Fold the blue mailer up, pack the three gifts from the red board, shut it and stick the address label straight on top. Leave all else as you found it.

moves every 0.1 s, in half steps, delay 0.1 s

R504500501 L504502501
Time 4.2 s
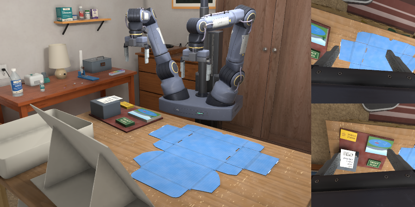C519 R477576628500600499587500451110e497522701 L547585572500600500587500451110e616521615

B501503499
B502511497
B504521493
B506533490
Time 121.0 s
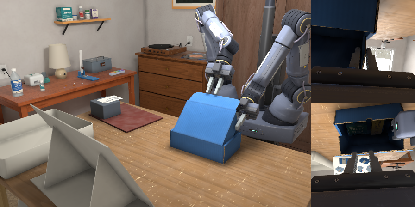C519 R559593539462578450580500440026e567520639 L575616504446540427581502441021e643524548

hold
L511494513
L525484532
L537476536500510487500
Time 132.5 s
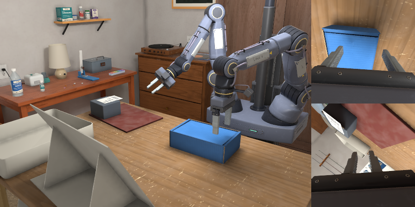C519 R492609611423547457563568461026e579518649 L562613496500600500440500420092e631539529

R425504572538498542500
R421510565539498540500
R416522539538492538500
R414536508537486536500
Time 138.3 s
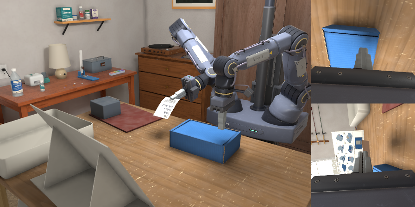C519 R521604553419532450521594528000e534538633 L562613496500600501440500420000e631539529

R589506428e508530379 L503500501
R589510428e532518383
R588512430e562498397
R591516431e578492406
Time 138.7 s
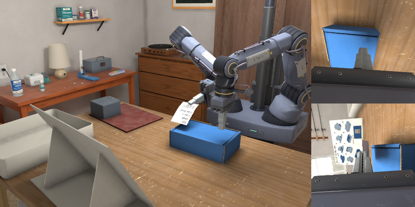C519 R539605538419532451521594528000e535545607 L562613496500600501440500420000e631539529

R581516441e578494425
R560514459e557498451
R538508475
hold
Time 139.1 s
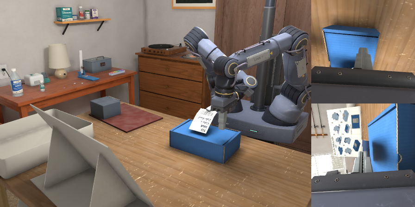C519 R555608525419532451520594527000e550544590 L562613496500600501440500420000e631539529

R504502499
hold
hold
hold
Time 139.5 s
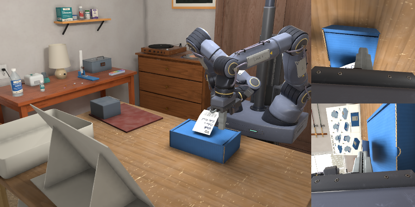C519 R557608524419532450520594527000e552545588 L562613496500600501440500420000e631539529

hold
R499502504
hold
R499502503
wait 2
R501510502 L489502510
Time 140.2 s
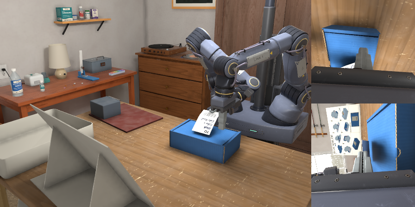C519 R557608524419532450520594527000e552545588 L562613496500600501440500420000e631539529

R503520501 L477506518
R501530502 L463508527
R501534502 L454510532
R501538502 L448510534498500501500
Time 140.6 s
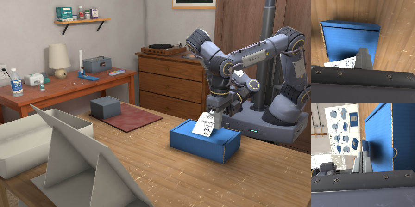C519 R557612524419532450520594527000e552547586 L557614499500600501440501420000e628540530

R503538501 L449514536
R501530502 L458524531
R503522501 L468534525
L482536515500500500500
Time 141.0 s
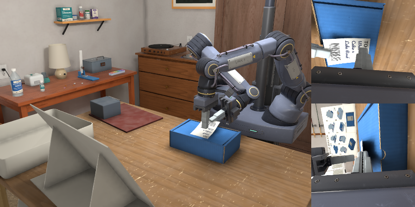C519 R557619524419532450520594527000e552550582 L547617506500600500440500420000e620544532

L494532506
L503530501
L505526503
R501502502 L503516503
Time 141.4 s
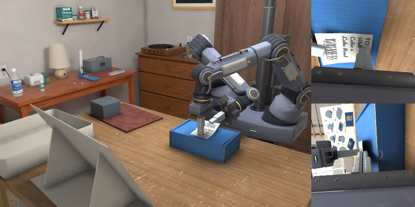C519 R557620524419532450520594527000e553551581 L545624508500600500440500420000e617547532

L503514503
hold
hold
R501502502500500500514
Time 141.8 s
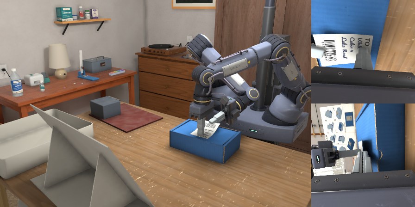C519 R557620524419532450520594527000e552551581 L545624507499600500440499420000e617547532

hold
hold
hold
hold
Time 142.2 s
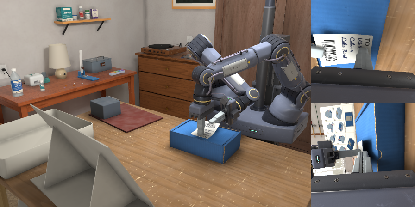C519 R557620524419532450521594527004e552551581 L545624507499600500440499420000e617547532

hold
R511496509
R530488519e530472507
R527480535499494498500e522456528
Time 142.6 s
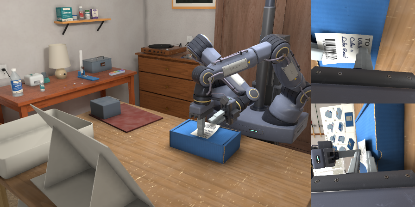C519 R558620525419532450521594527014e553551581 L545624507499600500440499420000e617547532

R498472551498486494500e486446566
R461470560497480491500e450442608
R435472558497478491500e436442642
R421474554497476491500e438448671 L503506503
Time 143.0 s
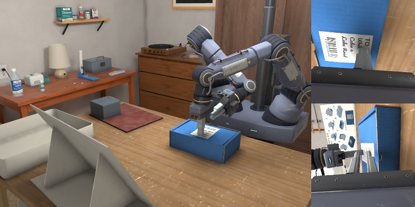C519 R557614534425534443522594528014e551541593 L545624507499600500440499420000e617547532

R417474547497474491500e461450691 L503494503
R414474540496472489500e498450695 L515486518
R410474533496472489500e534454683 L535482547
R413478525497474491500 L541494552
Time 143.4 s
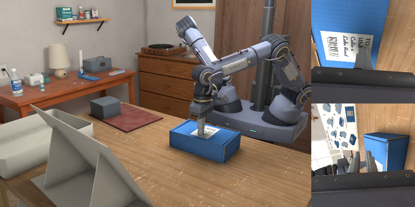C519 R540609544440538429523593530014e542532629 L545623509500600500440500420000e618546533

R420480521497476491500 L524508528
R425484517497478491500 L508518506
R434488516497480492500 L502520499
R443490517499482492500 L502516499
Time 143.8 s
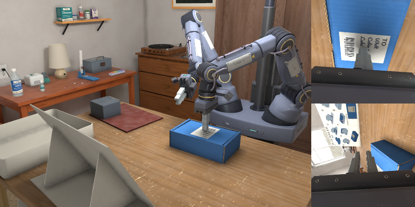C519 R522604548456539419525592531014e551527651 L550623515500600500440500420000e622541535

R450490515500484494500 L503512501
R449492513498484494500 L503514501
R455494509498486494500
R463492510499492496500 L503508501
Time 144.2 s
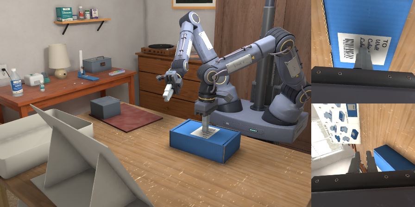C519 R511601551469541414525591534014e548531661 L550625515499600500440499420000e622541535

R483494506 L503496501
R498498501498498501500 L514486516
L536482545
L541492552
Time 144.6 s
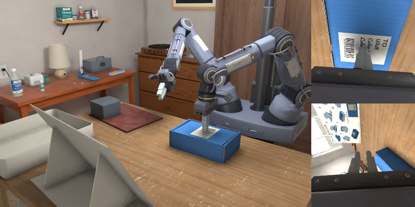C519 R506600552473541413526590534014e542539669 L551624516500600500440500420000e623540535

L525510530
L508522506
L501524497
L502518499
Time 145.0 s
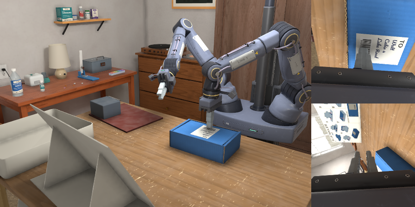C519 R506600552473540412526591534014e541539669 L556624523500600500440500420000e627536538

L503514501
hold
hold
hold
hold
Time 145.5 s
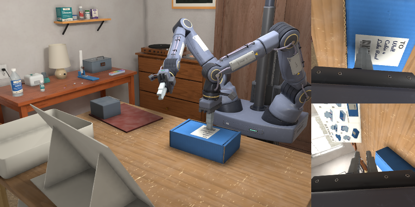C519 R506600552473540412525591534014e541539669 L556625523500600500440500420000e627536537

hold
R503502497
R505502496
hold
R503502497
hold
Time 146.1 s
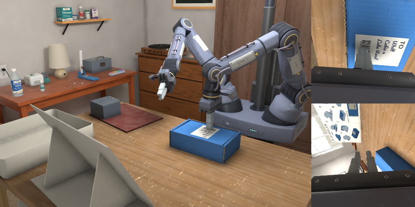C519 R506600552473540412525591534014e542539668 L556625523500600500440500420000e627536537

R501502497500500500540 L503508501500500500540
R502502499500500500540 L503484501500500500540
R502502499500500500540 L506452498502500499540
R504500501500500500540 L521426489500500500540
